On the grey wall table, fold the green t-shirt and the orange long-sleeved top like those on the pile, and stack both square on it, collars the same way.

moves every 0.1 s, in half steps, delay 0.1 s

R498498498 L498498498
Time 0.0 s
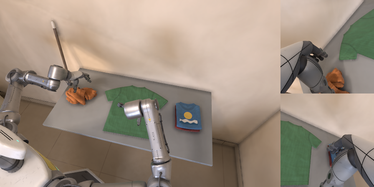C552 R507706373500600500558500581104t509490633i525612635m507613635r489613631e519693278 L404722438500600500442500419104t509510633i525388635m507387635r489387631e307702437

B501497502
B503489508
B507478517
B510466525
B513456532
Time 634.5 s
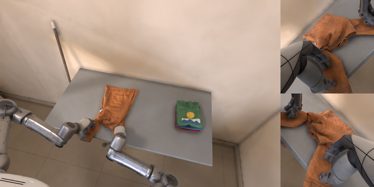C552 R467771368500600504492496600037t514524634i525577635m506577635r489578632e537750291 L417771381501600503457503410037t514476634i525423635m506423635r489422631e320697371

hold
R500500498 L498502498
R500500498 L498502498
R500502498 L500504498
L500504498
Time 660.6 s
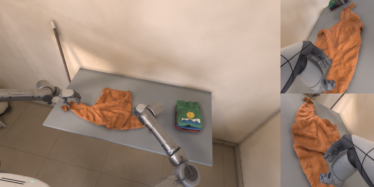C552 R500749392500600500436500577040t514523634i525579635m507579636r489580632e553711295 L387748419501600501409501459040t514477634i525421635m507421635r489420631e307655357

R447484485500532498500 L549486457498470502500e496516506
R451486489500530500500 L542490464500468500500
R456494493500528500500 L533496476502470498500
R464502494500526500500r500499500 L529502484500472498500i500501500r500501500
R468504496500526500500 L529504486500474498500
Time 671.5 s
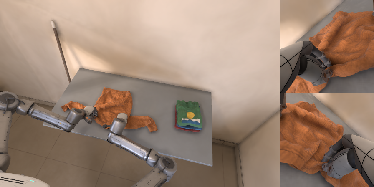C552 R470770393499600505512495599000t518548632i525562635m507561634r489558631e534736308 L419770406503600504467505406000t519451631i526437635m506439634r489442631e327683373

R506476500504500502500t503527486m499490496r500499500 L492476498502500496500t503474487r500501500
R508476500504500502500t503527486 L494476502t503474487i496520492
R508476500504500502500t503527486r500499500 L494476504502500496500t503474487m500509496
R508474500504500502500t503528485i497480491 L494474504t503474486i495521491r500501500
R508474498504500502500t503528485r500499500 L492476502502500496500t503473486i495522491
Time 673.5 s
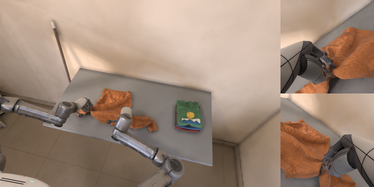C552 R476752395493599515513486598000t519551632i524563636m507560635r489555631e541729305 L414752409512599510468513406000t519450632i529439636m507440635r489445632e316674368

Rt503527485 Lt503472485i494523490
Rt503527485 Lt503473485
Rt503526485 Lt503473485i496524489
Rt503526485i497477490 Lt503472485i498525489
Rt503526485 Lt503473485
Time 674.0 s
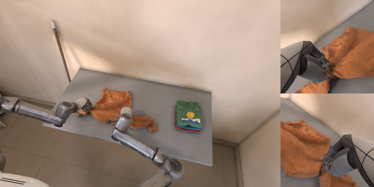C552 R476752395493599515513486598000t519551632i524563636m507560635r489555631e541729306 L414752409512599510468513406000t519449632i527437637m506440635r489445632e316674368

Rt503526485 Lt503473485i492522490
Rt503526485i496478490 Lt503473485r500501500
Rt503526485 Lt503472485
Rt503526485 Lt503472485i490519491m499512495
Rt503526485 Lt503472484
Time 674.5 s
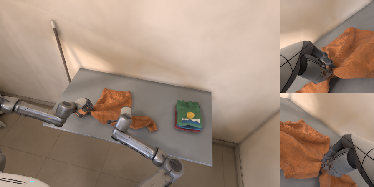C552 R476752395493599515513486598000t519551631i525563636m507560635r489555631e541729306 L414752409512599510468513406000t519449632i532440636m506440635r489446632e316674368

Rt503526485 Lt503472485i490520491
Rt503526485 Lt503472485i493523490m500512494
Rt503526485 Lt503472484
Rt503526485 Lt503472484i500527488
Rt503526485 Lt503472484
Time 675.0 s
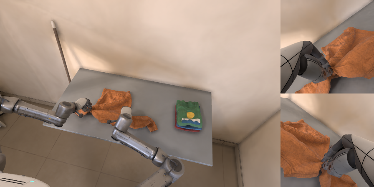C552 R476752395493599515513486598000t519551631i525563636m507560635r489555631e541729306 L414752409512599510468513406000t519449632i519435637m506442635r489446632e316674368

Rt503526485 Lt503472484
Rt503526485 Lt503472484
Rt503526485 Lt503472484
Rt503526485 Lt503472484
Rt503526485 Lt503472484
R500492500t503526485 L500492500t503472484
R502472508t503526485 L504472508t503472484
R505452516502500500500t503526485 L505452516502500500500t503472484
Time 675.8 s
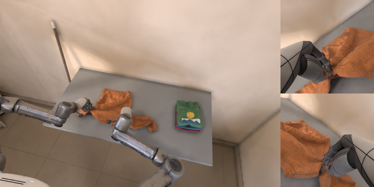C552 R476751395493599515513486598000t519551631i525563636m507560635r489555631e541729306 L414751410512599510468513406000t519449632i524436637m506441636r489446632e316674368

R505442520t503526485 L505442520t503472484
R505440520502500500500t503526485 L505440520502500498500t503472484e506460492
R503440520502500498500t503526485 L507440520504500498500t503472484
R505440520504500498500t503526485 L507440520t503472484
R503440522t503526485 L507440520t503472484
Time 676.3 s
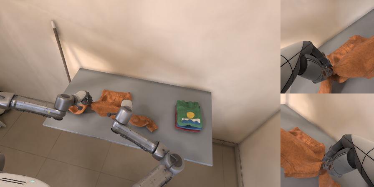C552 R477738401494599516513485598000t519551631i525563636m507560635r489555631e540721311 L416738415513598512468515407000t519449632i524436637m506441636r489446632e317665366

R505442520t503526485e495462522 L505442520502500500500t503472484
R505442520502500500500t503526485e495460520 L505442520t503472484
R505440520t503526485 L505440520504500498500t503472484
R505440520504500500500t503526485 L507440518t503472484
R503442520504500500500t503526485 L505442520t503472484
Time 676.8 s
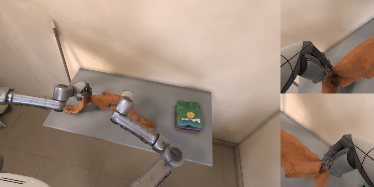C552 R478721408494598518512483598000t519551631i525563636m507560635r489555631e539710317 L418721422513598514468517407000t519449632i524436637m506441636r489446632e319656364

R505444520504500498500t503526485 L505442520504500500500t503472484e514472493
R505442520504500498500t503526485 L505442520504500498500t503472484e514472493
R505442518t503526485 L505442518504500498500t503472484
R503442518504500500500t503526485 L505442520504500498500t503472484
R503444520506500500500t503526485 L505444520t503472484
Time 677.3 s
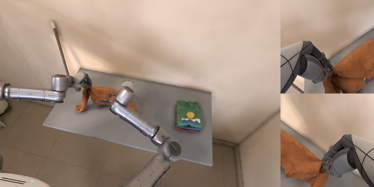C552 R480707414494598520512481597000t519551631i525563636m507560635r489555631e536701322 L419707428514598516468520407000t519449632i524436637m506441636r489446632e321648361

R505442520t503526485 L505444520504500498500t503472484
R505444520504500498500t503526486 L505444520t503472484
R505442520t503526486 L505442518504500500500t503472484e520478495
R505442518504500500500t503526485 L505440518504500500500t503472484e522476495
R505440516504502500500t503526485 L505440518504500498500t503472484e520482497
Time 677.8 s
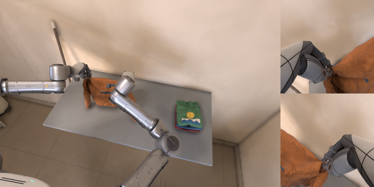C552 R481694419495597523512478597000t519552631i525563636m507560635r489555631e533694325 L420694434515597518468522408000t519449632i524436637m506441636r489446632e324644360

R505438516504502498500t503526485 L505438516504500498500t503472484e520484497
R503434516504500498500t503526485 L503436514504500498500t503472484e522482497
R503432514t503526485 L503434514t503472484e522482497
R503432512504500500500t503526485 L503432514504500500500t503472484e524482497
R503434512504500500500t503526485 L503432514504500500500t503472484e526482498
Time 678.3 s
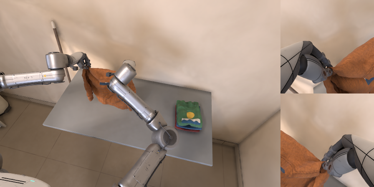C552 R482676425495597526512475596000t519551631i525563636m507560635r489555631e528682329 L422676439516597521468525409000t519449632i524436637m506441636r489446632e329637358

R503434514t503526485 L505432512t503472484
R503432514504500498500t503526485 L505432512504500498500t503472484
R501440512t503526485 L503440512t503472484
R500462506t503526485 L500462506t503472484
Rt503526485 Lt503472484
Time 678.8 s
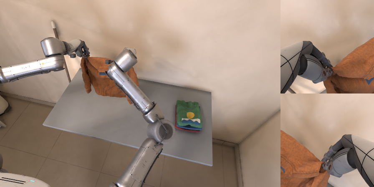C552 R483661429495596528512473596000t519551631i525563636m507560635r489555631e523673332 L423661443517596523468527409000t519449632i524436637m506441636r489446632e333634357

Rt503526485 Lt503472484
Rt503526485 Lt503472484
Rt503526485 Lt503472484
Rt503526485 Lt503472484
Rt503526485 Lt503472484
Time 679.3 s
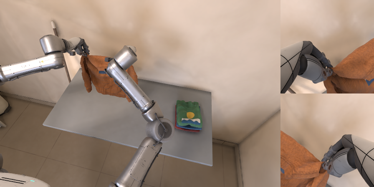C552 R483659429495596528512473595000t519552631i525563636m507560635r489555631e522672332 L423659444517596523468527409000t519449632i524436637m506441636r489446632e334633357

Rt503526485 L498498496t503472484
Rt503526485 Lt503472484
Rt503526485 Lt503472484
Rt503526485 Lt503472484
Rt503526485 Lt503472484
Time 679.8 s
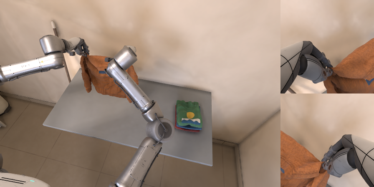C552 R483659429495596528512473595000t519552631i525563636m507560635r489555631e522672332 L423659443517596523468528409000t519449632i524436637m506441636r489446632e333633357

Rt503526485 Lt503472484
Rt503526485 Lt503472484 B501500500
Rt503526485 Lt503472484 B508500500
Rt503526486 Lt503472484 B519499500
Rt503526486 Lt503472484 B530499500
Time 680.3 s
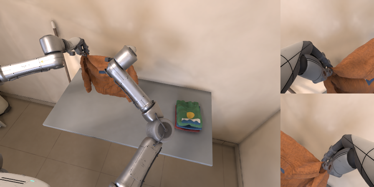C552 R483659430495596529512472595000t519552631i525563636m507560635r489555631e523672335 L423658444517596524468528409000t519449632i524436637m506441636r489446632e335633360

R504506508t503526486 Lt503472484 B536499500
Rt503526485m499489495 Lt503472484 B539499500
Rt503526485 Lt503472484 B537499500
Rt503526485 Lt503472484 B531499500
Rt503526485 Lt503472484 B520499500
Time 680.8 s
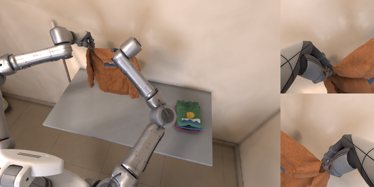C552 R489660450495596528512473596000t519552631i525563636m506560635r489555631e528672353 L429660465517596523468527409000t519449632i524436637m506441636r489446632e339633378

Rt503526485 Lt503472484 B509500500
Rt503526485 Lt503472484
R496494492t503526485 Lt503472484
Rt503526485 Lt503472484
Rt503526485 Lt503472484
